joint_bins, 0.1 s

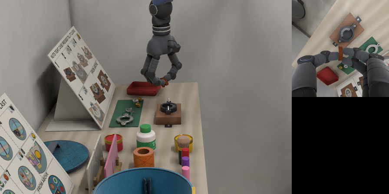R joints 127 45 -135 107 -68 17 99, 747 -375 911, 1 -3 -100, 69 72 -2, 6, tips 0 -14 157, 15 14 159, -15 15 159. Torso joints 585. Base. Camera 496 1182 1459, 19 -92 -36, -98 -18 -5

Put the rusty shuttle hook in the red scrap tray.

130 130 123 124 133 125 90 0 128 128 128 128 128 128 128 128 128 128 128 128 128
